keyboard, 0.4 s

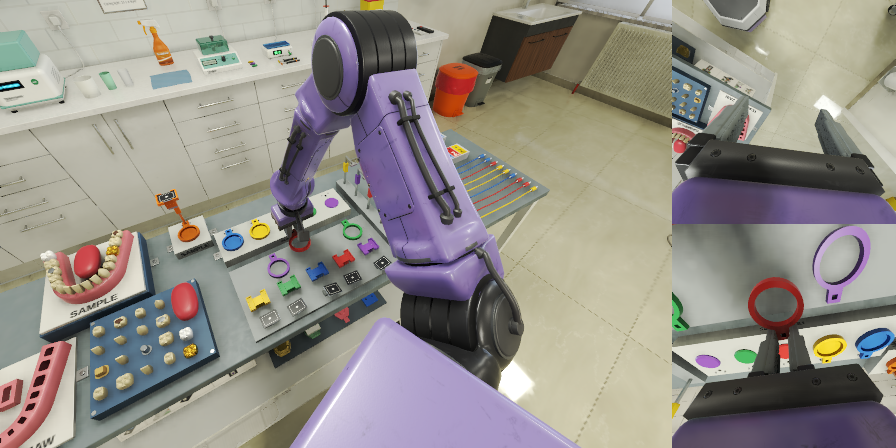R -121 596 508, -14 97 22, -85 0 -53, 17. L -534 307 -235, 0 100 0, -61 0 -80, 94. Base. Head -53 48. Camera 650, 0 75 66, 100 0 0

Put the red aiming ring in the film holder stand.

R> a36 f8 w67 e1 x5
